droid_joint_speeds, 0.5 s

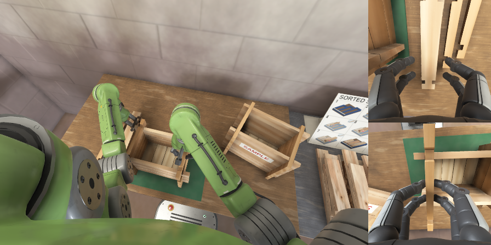R joints -47 -40 95 51 50 -134 9, 323 64 209, 0 0 -100, 3 100 0, 8, tips 18 -11 146, 18 13 146, -18 12 146, -18 -12 146. L joints 30 -7 43 64 43 -124 -75, 440 403 88, 0 -1 -100, -3 100 -1, 60, tips 18 38 146, 18 -38 146, -18 -39 146, -18 38 147. Torso joints 825. Base. Head 13 60. Camera 97 17 851, 48 11 -87, 22 -97 0

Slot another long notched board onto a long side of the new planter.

[0.01, 0.01, -0.03, 0.01, -0.02, 0.02, -0.04, 1.00, 0.000, 0.000, 0.000, 0.000, 0.000, 0.000, 0.000, 0.000, 0.000, 0.000, 0.000, 0.000, -0.01, 0.03, -0.07, -0.01, -0.07, 0.09, -0.06, 0.52, 0.000, 0.000, 0.000, 0.000, 0.000, 0.000, 0.000, 0.000, 0.000, 0.000, 0.000, 0.000, 0.000, 0.000, 0.000, 0.000, 0.00, 0.00]
